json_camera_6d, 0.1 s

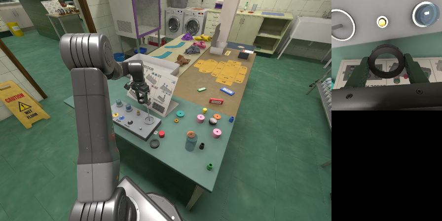R -154 -71 866, 0 71 71, -81 -41 41, 57. Base. Head -52 45. Camera 696, 0 -70 -71
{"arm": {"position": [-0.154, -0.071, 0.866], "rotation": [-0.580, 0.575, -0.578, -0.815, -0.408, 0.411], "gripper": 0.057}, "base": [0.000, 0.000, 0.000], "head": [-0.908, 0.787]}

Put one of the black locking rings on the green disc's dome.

{"arm": {"position": [-0.205, -0.081, 0.879], "rotation": [-0.436, 0.640, -0.633, -0.900, -0.309, 0.308], "gripper": 0.047}, "base": [0.000, 0.000, 0.000], "head": [-0.908, 0.786]}
